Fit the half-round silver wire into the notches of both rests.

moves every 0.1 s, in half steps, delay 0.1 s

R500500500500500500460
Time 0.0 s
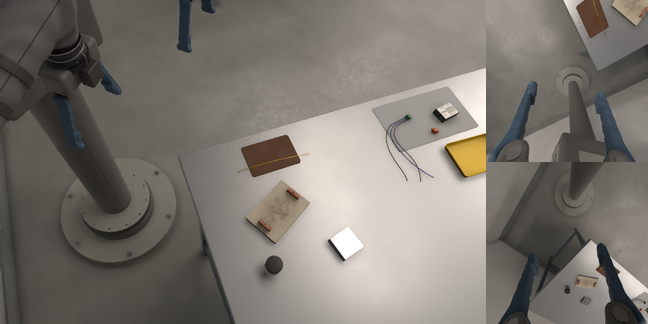C562 R438655349499600500535500594124e401612278 L483657415500600500466500406124e491601498

R503502501500502500460
R508508503501508502460
R518516509503516505500
R529528515504526509500
R543540524507540514460
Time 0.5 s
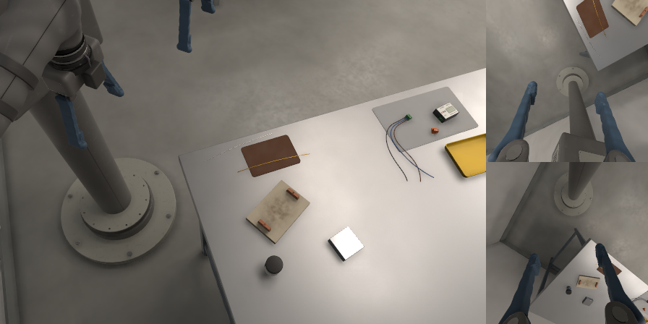C562 R439656350498600501539500592108e402613278 L483657415500600500466500406124e491601498

R554552529511552517460
R568566536516566519460
R577578540520574519460
R583584544524582517460e543622515
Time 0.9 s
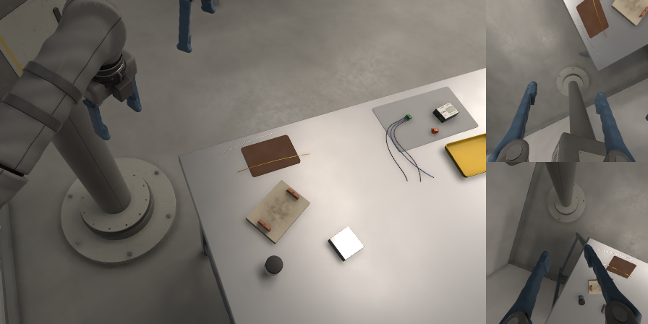C562 R448664354489599508564500577061e411621281 L483657415500600500466500406124e491600498

R586588545528584516460
R584590546530584512475
R583592542530584508500
R578592542530582503500
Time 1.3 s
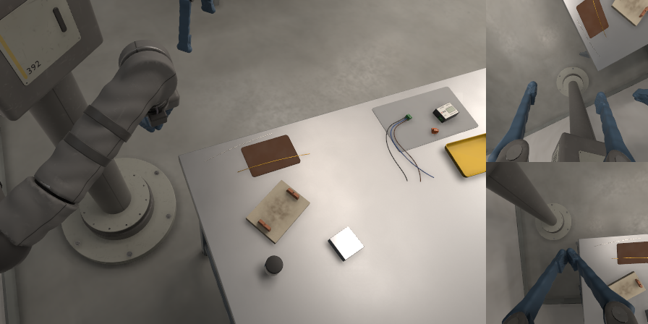C562 R463679362488595529593501537000e417643284 L483657415500600500466500406124e490600498

R576592537531580500500
R570590535530578497500e459646516
R564590531528576493500
R558588528526572490500
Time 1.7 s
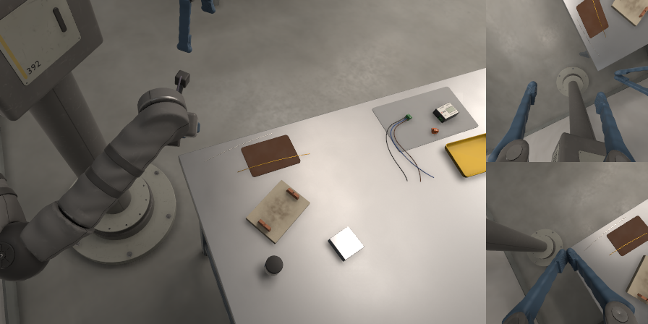C562 R476696369504588548599501489000e414667286 L483657415500600500466500406124e491601498

R552588524525568488500
R543584519523562487500
R535580517520556486500
R528574511515550486500
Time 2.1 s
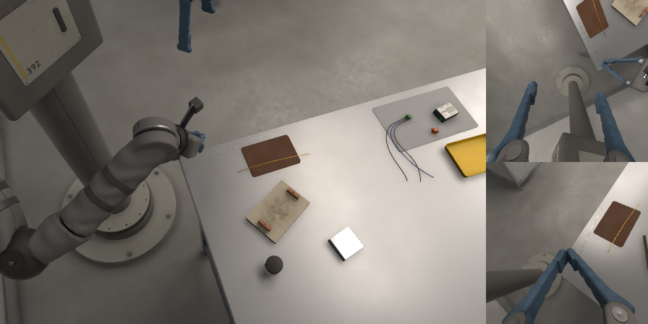C562 R485712374529579553587501450000e404689291 L483657415499600500466500406124e491601498

R520568506511544486500e433586541
R512554503507534488500
R505538502505524491500
R502520499502514495500
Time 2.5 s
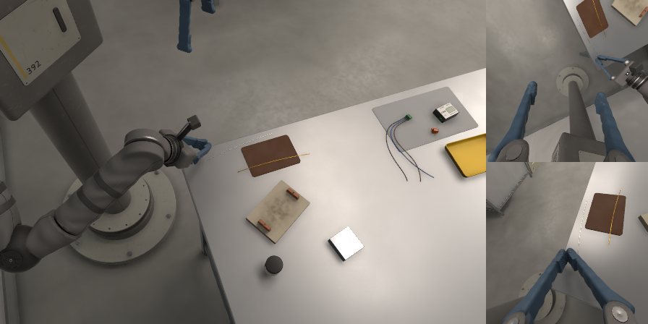C562 R489725375550572548569501428000e391706299 L483657415499600500466500406124e491601498

hold
hold
hold
hold
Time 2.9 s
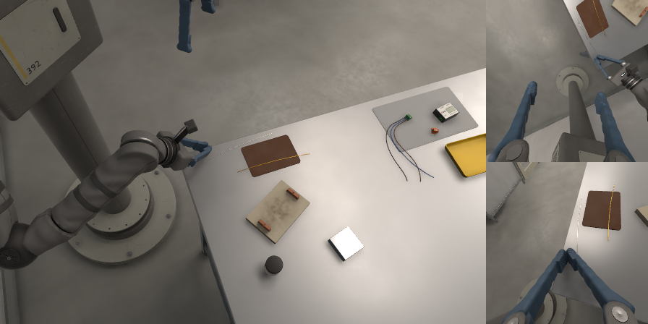C562 R489727375553571546566500425000e390707300 L483657415499600500466500406124e491601498

R501504497
R502506495
R504510494
R503510496
R502512499
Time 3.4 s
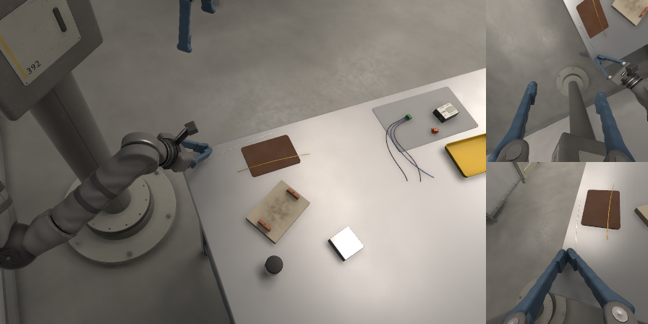C562 R490728374553571546566500425000e389707299 L483657415500600500466500406124e491601498

R500514500
R500514500
R500514500
R500500500
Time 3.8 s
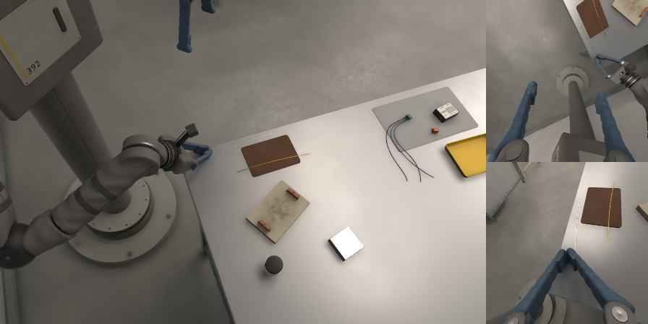C562 R490730374553571546566500425000e389708300 L483657415500600500465500406124e491601498

hold
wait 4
R500502500
R502504499
R505504496502498499500
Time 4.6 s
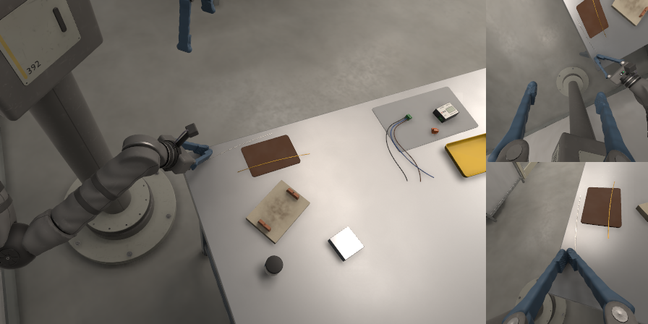C562 R490730374553571546566500425000e389708300 L483657415500600500466500406124e491601498

R509504491502496499500
R513504485500494500500
R517504481498492501500
R519504480500492500500
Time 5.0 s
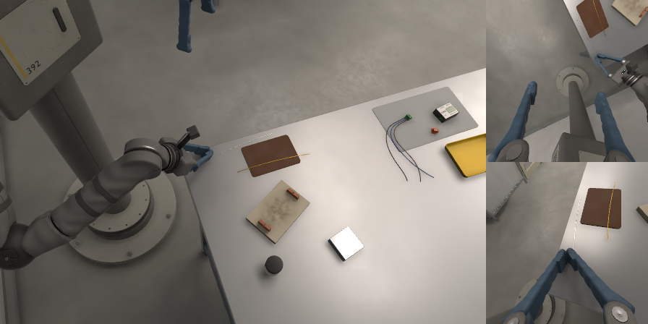C562 R491730373552571548568500426000e389708299 L483657415500600500466500406124e491601498

R518504482500492500500
R516504483500492500500
R518506482500492500500
R516506483500492500500
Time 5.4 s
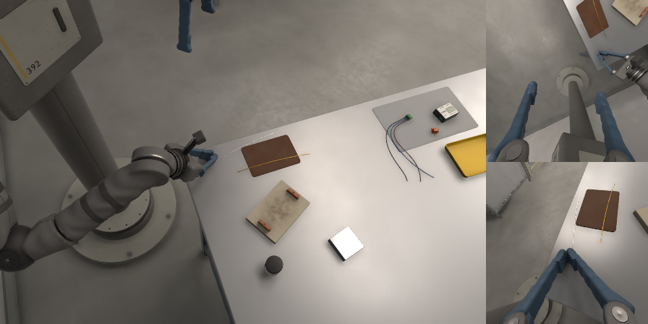C562 R494730370549570551571500430000e391705298 L483657415500600500466500406124e491601498

R516506483500492500500
R516506483500492500500
R515506481500492500500
R515506481498492501500
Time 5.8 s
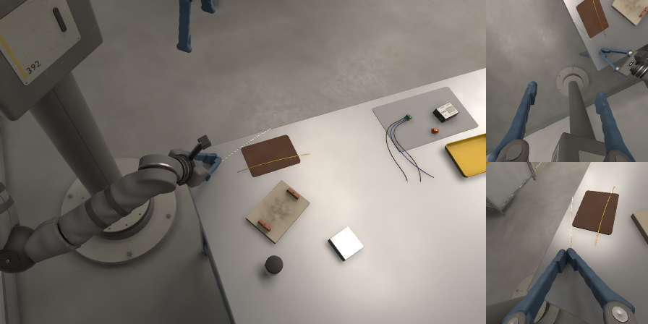C562 R496730368547570554575500434000e393703297 L483657415500600500466500406124e491601498

R515506484498494501500
R515506484498494501500
R513506485500494500500
R515506484500492500500
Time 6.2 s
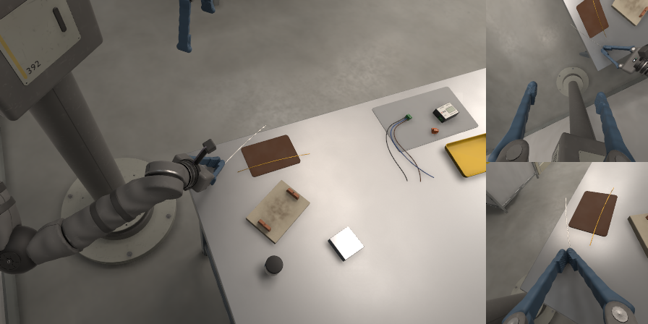C562 R499730365545570555578500437000e395701296 L483657415500600500466500406124e491601498

R515506484
R514506487498494501500
R512506488498494501500
R512506488500494500500
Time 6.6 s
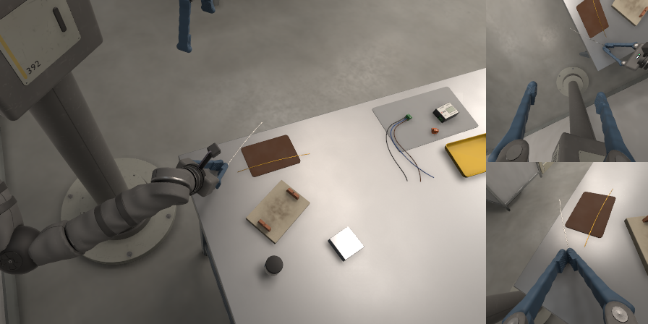C562 R501730363542570557580500440000e397700295 L483657415500600500466500406124e491601498

R513506485500494500500
R513506485500494500500
R512506488
R510506489500494500500
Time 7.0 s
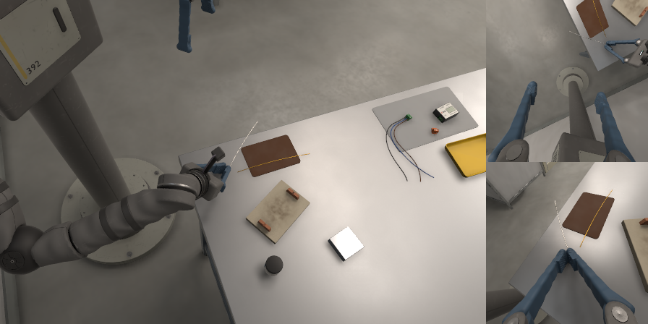C562 R503730361540570559583500444000e399698295 L483657415500600500466500406124e491601498

R510506489
R510506489498494501500
R510506489
R508506489498496501500
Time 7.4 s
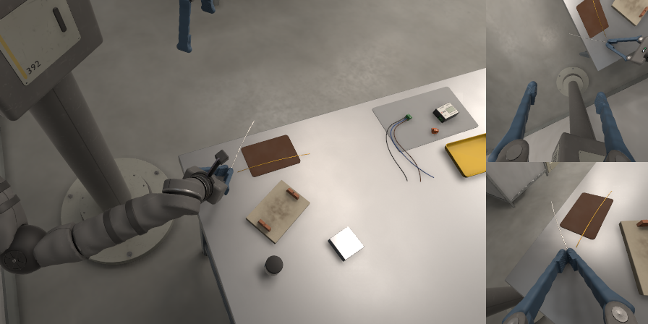C562 R504730359538570560584500446000e401696295 L483657415500600500466500406124e491601498

R509506491500496500500
R507506492
R505504496
R499498498
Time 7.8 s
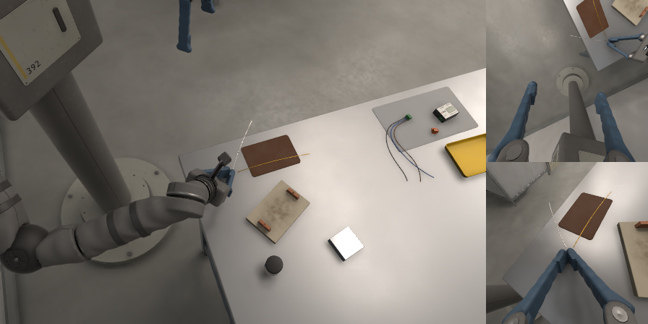C562 R505730358537570561585500448000e402695295 L483657415500600500466500406124e491601498

R496490502
hold
R499492503
hold
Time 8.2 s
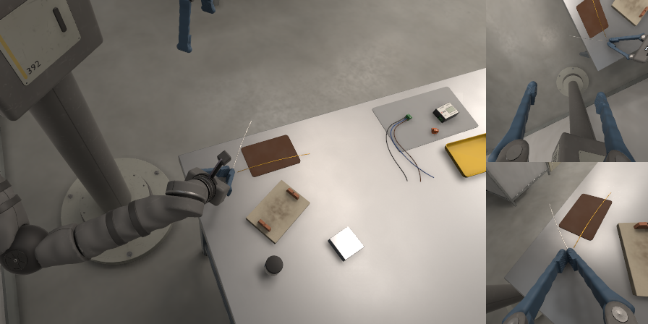C562 R505728358537570561585500448000e402695295 L483657415500600500465500406124e491601498

hold
R501490502500500500520
R500480504
R506464517500496500500
R511454532500494500500
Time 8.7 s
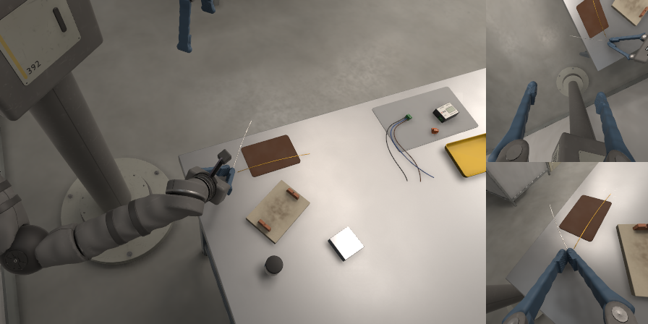C562 R505726359537570561585500448000e403694294 L483657415500600500466500406124e491601498

R521454563500492500500e549484528
R528462586500490500500e561488544
R534476603500490500500e568490558
R538490611500490500500e568490567
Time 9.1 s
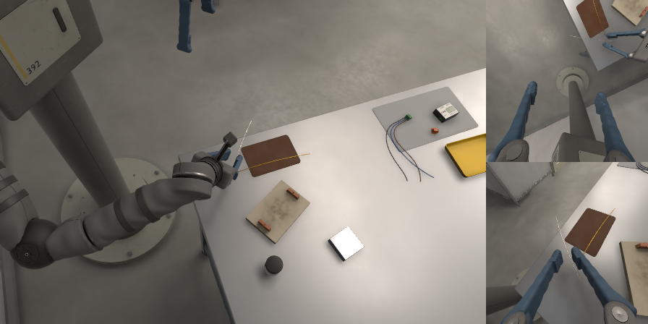C562 R509719370534570563588500453020e413691301 L483657415500600500466500406124e491600498

R539500612500490500500e564494573
R537506609499490498500
R534512603499492498500
R531518596500492500500
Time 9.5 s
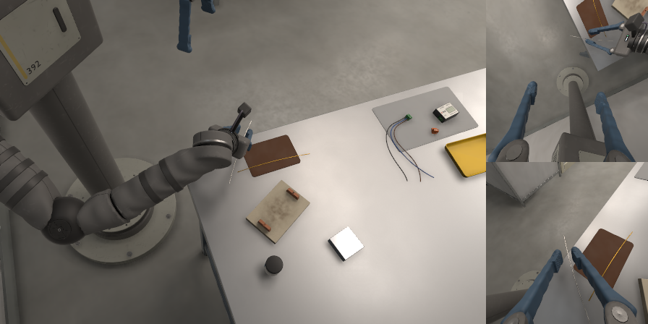C562 R515719387530570564591500458020e422690310 L483657415500600500466500406124e491600498

R526532576500492500500
R520546555
R509554529499496498500
R504554513
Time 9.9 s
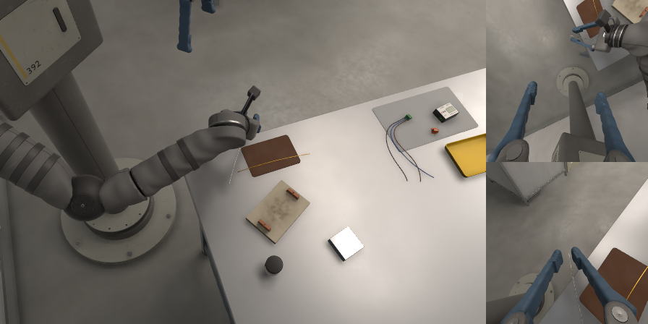C562 R520724402526571566593501462020e429689322 L483657415500600500466500406124e491600498

R502544504
R500532500
R499518498
hold
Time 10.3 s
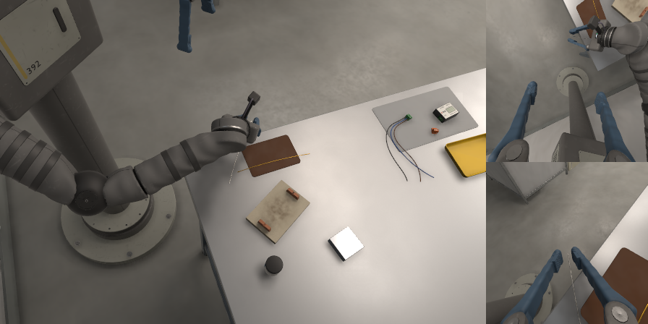C562 R520732403526571566593500463020e428692325 L483657415500600500466500406124e491601498

R502502499500500500500
hold
hold
R500500500500500500480
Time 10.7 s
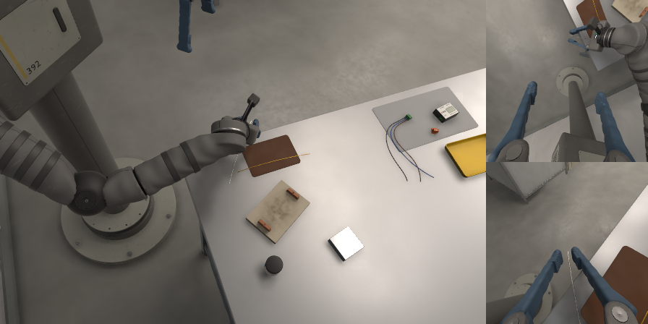C562 R520733403526571566593500463020e428692325 L483657415500600500466500406124e491601498

hold
hold
hold
hold
hold
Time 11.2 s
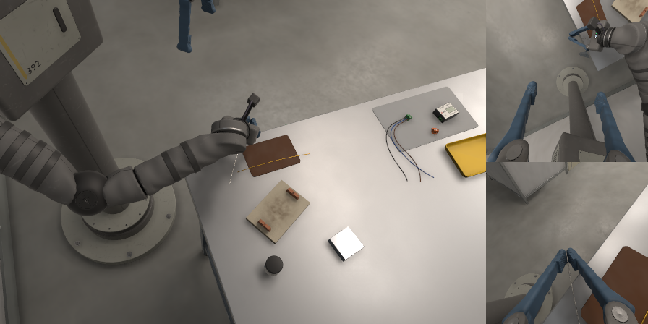C562 R520733403526571566593500463000e428692325 L483657415500600500466500406124e491601498

hold
hold
R500490500
R501478497500502500500
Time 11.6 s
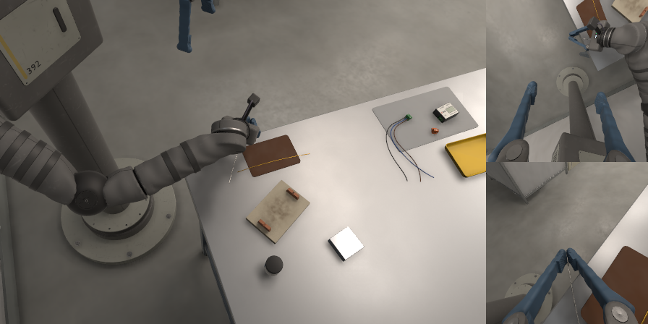C562 R520733403526571566593500463000e428692325 L483657415500600500466500406124e491601498

R508458489499504498500e502490490
R517442476499508498500
R531436454498514496500
R547438433497518495500
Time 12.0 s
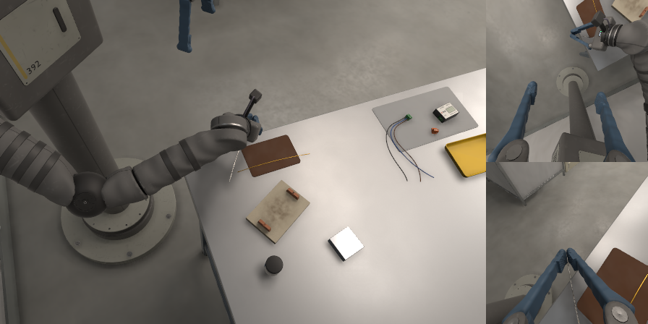C562 R523724400530571564591499459000e429689322 L483657415499600500466500406124e491601498

R560452413497520495500
R568466403497522495500
R571480399497524495500
R573490398497524493500e507482492
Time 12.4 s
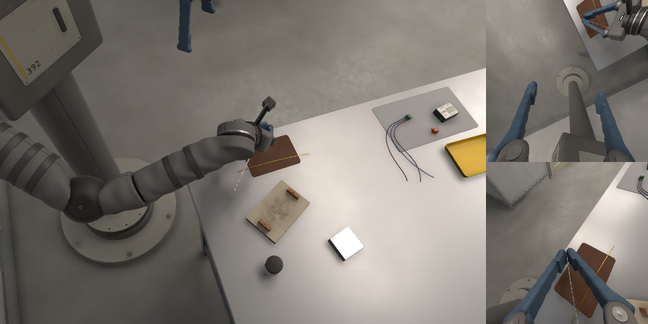C562 R533717386539571560586496449000e430684318 L483657415500600500466500406124e491601498

R571500399497522493500
R571504399495522494500
R568506403495522494500
R565510409495522494500
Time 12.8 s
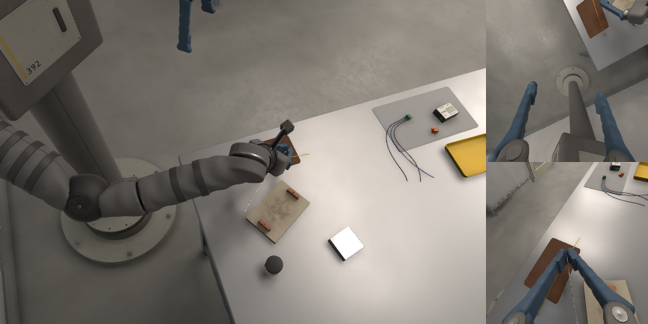C562 R545717368548570553579492439000e432681318 L483657415500600500466500406124e491601498

R557518419495522494500
R549524432495520494500
R533526453496516495500
R519524475496510497500
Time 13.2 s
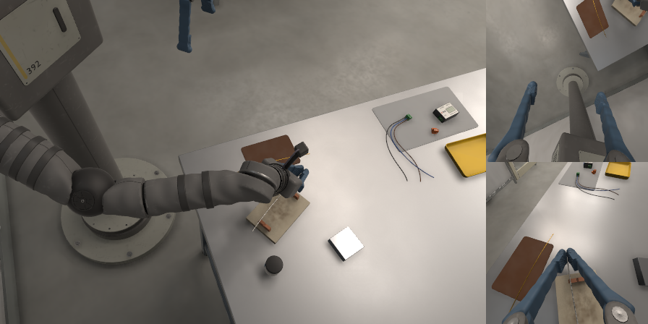C562 R555721353557570544570487429000e435677320 L483657415500600500466500406124e491601498

R508516489497506499500
hold
hold
hold
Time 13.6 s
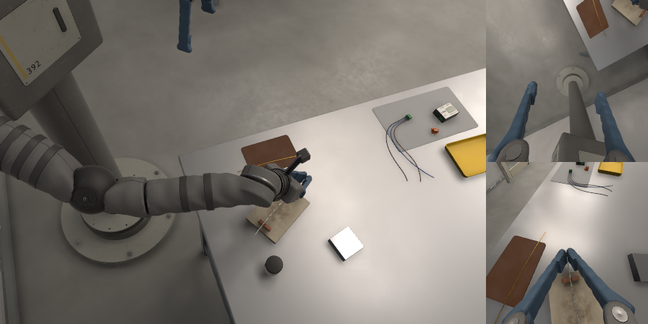C562 R556723352558570541568486428000e435677321 L483657415500600500466500406124e491601498

hold
R498502496502500499500
R499504494505500496500
R499508494
R500512496
R500512500
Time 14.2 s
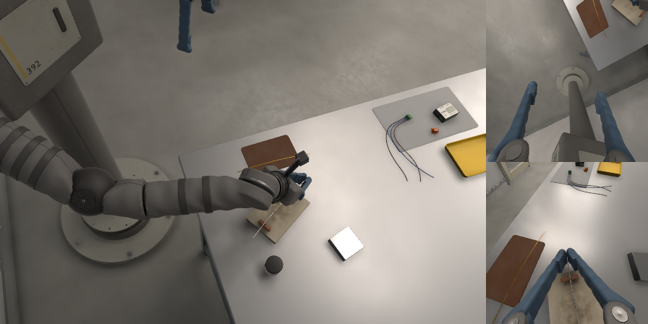C562 R556723351560568543567486427000e434678320 L483657415500600500466500406124e491601498

R500512500
R500510500
R500508500
R500508500
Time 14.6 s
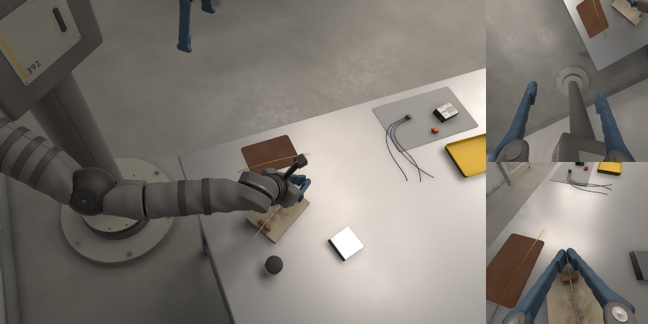C562 R556725351560568543567487427000e434679321 L483657415500600500466500406124e491601498

R500508500
hold
hold
hold
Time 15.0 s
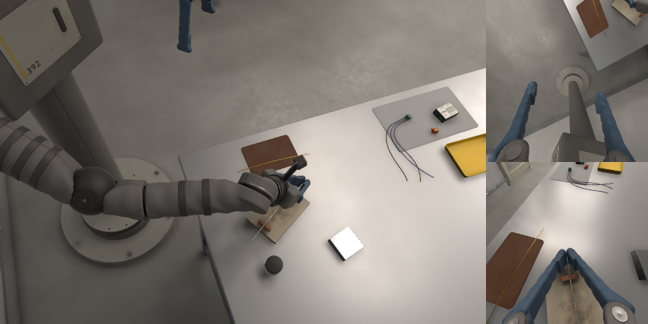C562 R556727351560568543567486427000e434679321 L483657415500600500466500406124e491601498

R500502500
R500504500
hold
hold
hold
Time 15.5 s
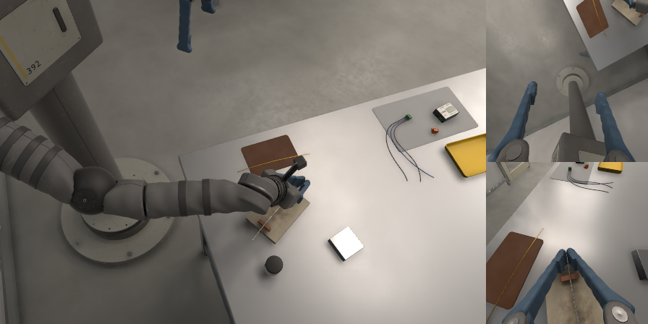C562 R556727351560568543567486427000e434679321 L483657415500600500466500406124e491601498

R498500501500498500518
hold
R499500498
hold
hold
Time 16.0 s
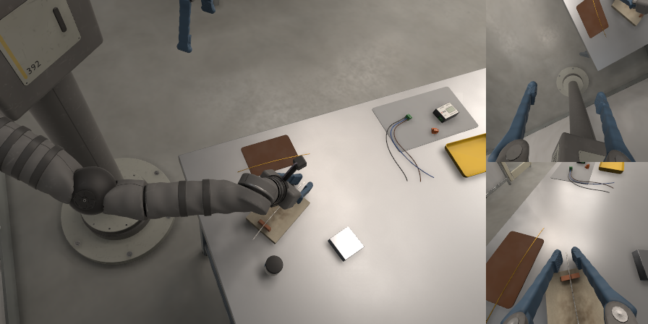C562 R556727351559568543568486428024e434679321 L483657415500600500466500406124e491601498

R500500500
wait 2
R499494498
R496484497
R490466494
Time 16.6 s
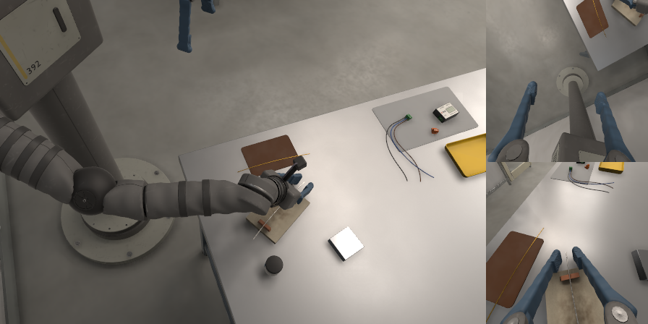C562 R556727351559568543568487428024e434679321 L483657415500600500466500406124e491601498

R486448489e488498470
R480432485
R475422481
R473424482
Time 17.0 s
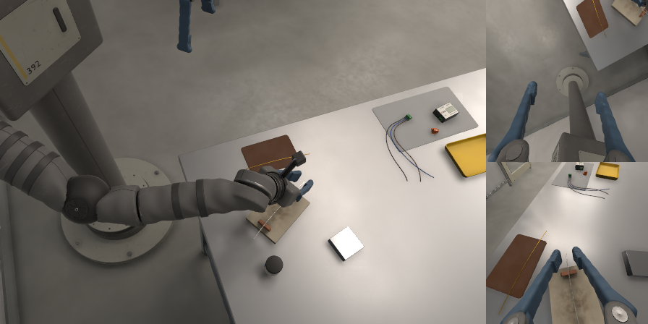C562 R553716348560568543568486428024e431679314 L483657415499600500466500406124e491601498

R473432482
R480452487
R487468491501500502500
R494484496
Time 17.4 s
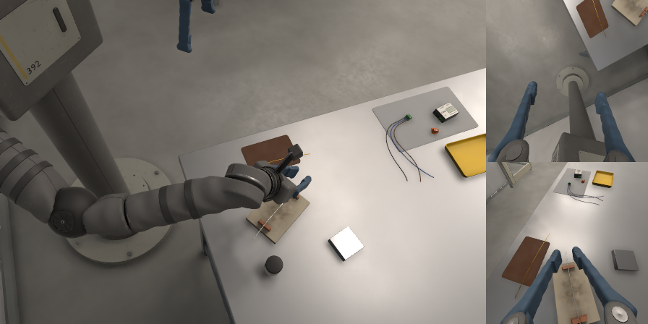C562 R549706346560568543568486428024e429676308 L483657415499600500466500406124e491601498

hold
R500498500
hold
hold
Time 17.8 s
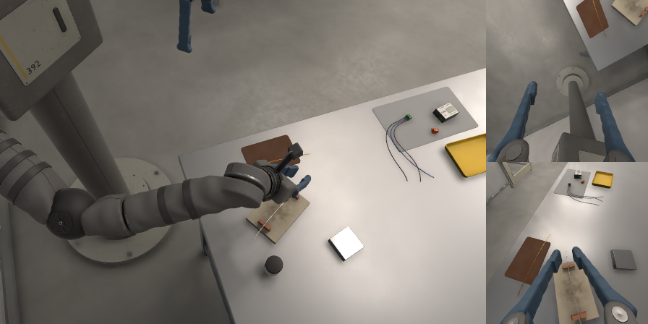C562 R549705345559568543568487428024e428675307 L483657415499600500466500406124e491601498

hold
hold
hold
hold
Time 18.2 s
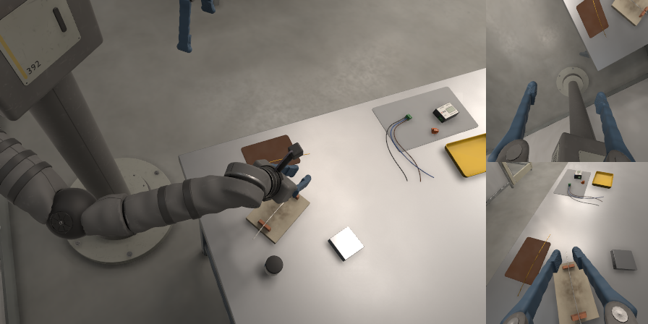C562 R549705345559568543568487428024e429675307 L483657415500600500466500406124e491601498

hold
hold
hold
hold
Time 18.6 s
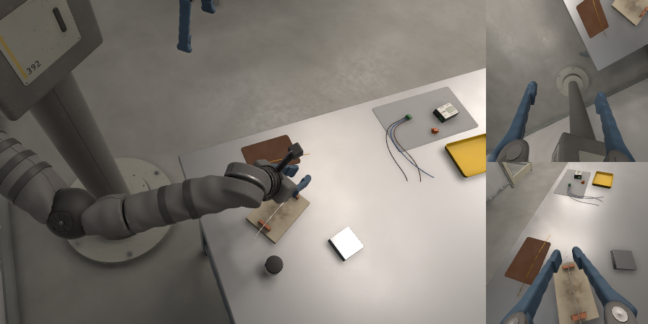C562 R549705345559568543568487428024e429675307 L483657415500600500466500406124e491601498

done
